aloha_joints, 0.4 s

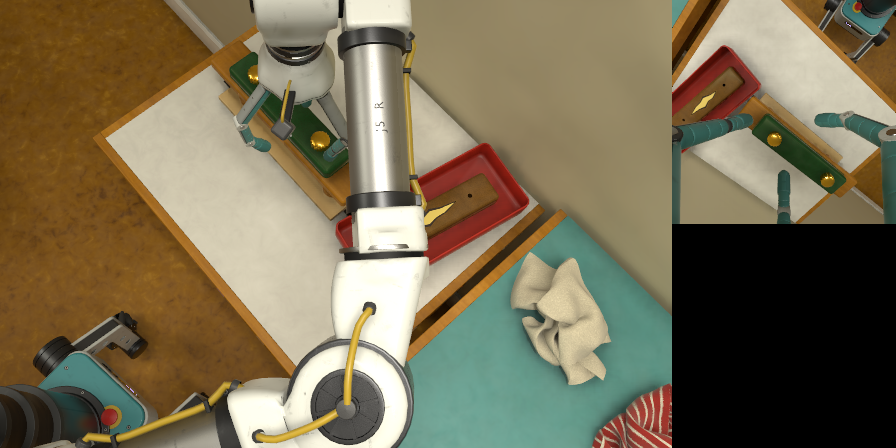R joints 111 37 -87 79 -81 104 132, 596 -147 258, 1 0 -100, -3 100 0, 80, tips 0 -47 199, 40 23 199, -40 23 199. Torso joints 282. Camera 314 -411 1018, 27 18 -94, 64 -76 3
[1.937, 0.638, -1.519, 1.374, -1.405, 1.811, 2.301, 0.46, 0.000, -0.047, 0.199, 0.040, 0.023, 0.199, -0.040, 0.023, 0.199, 0.282]

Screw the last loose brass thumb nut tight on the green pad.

[1.962, 0.647, -1.527, 1.384, -1.380, 1.826, 2.307, 0.68, 0.000, -0.067, 0.199, 0.058, 0.033, 0.199, -0.057, 0.033, 0.199, 0.282]
